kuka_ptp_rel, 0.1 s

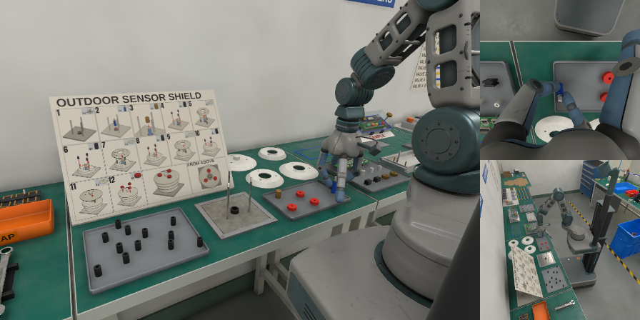R joints 53 -52 13 133 0 35 -56, 442 -139 40, -1 0 -100, 57 82 0, 10, tips 0 -13 159, 124 0 138, 0 16 159, -124 0 138. Torso joints 539. Base. Camera -136 396 411, 85 -34 -40, -35 -94 5

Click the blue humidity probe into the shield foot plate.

PTP_REL {A1 0.03, A2 -0.03, A3 -0.02, A4 0.09, A5 0.00, A6 -0.07, A7 0.00}
GRIP(0.0)
SET_thumb({thumb_x 0.0, thumb_y 3.3, thumb_z -2.1})
SET_index({index_x -2.6, index_y 0.0, index_z 2.1})
SET_middle({middle_x 0.0, middle_y -5.6, middle_z -3.5})
SET_ring({ring_x 2.6, ring_y 0.0, ring_z 2.1})
